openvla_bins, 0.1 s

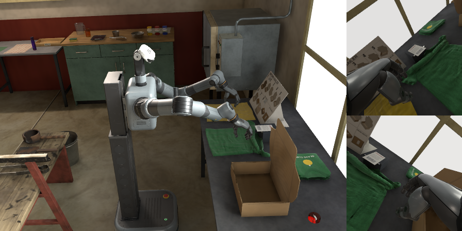R 406 116 1903, 4 83 56, 100 -2 -4, 40, tips 17 19 124, 26 74 124, 6 75 124, -15 75 121. L 407 -79 2251, 3 91 41, -97 -7 22, 40, tips 17 -19 124, 26 -75 125, 6 -75 124, -15 -75 121. Base. Camera 1210, -4 -87 -48

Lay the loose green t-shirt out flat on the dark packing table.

119 127 128 126 118 122 106 128 128 128 128 128 128 128 128 128 128 128 128 119 128 126 131 132 129 106 128 128 128 128 128 128 128 128 128 128 128 128 128 128 128
